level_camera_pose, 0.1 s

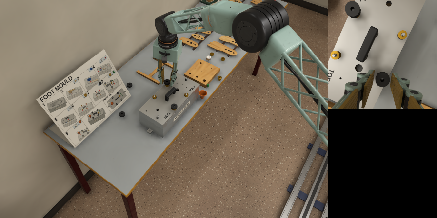R 22 1036 1009, 0 100 0, -94 1 33, 39. Base. Camera 1187, 0 79 62, 100 -1 0
R506759502500600500406501533039 B500500500

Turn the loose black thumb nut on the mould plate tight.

R506759502501600500400501495039
